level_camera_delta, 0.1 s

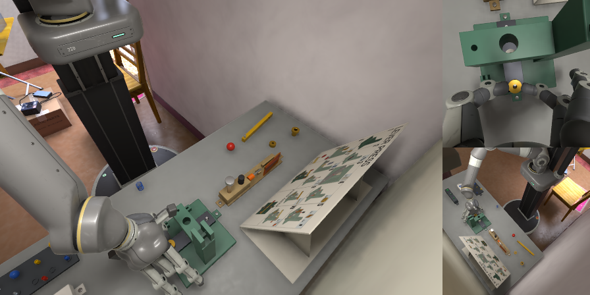R -130 625 193, 33 93 16, 50 -2 -86, 21, tips 0 -26 158, 30 109 168, 0 19 160, -30 110 168. Camera 667, 0 76 64, 100 0 0

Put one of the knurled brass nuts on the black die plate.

R500503500500500500485t500503499i500500500m500497499r500500500
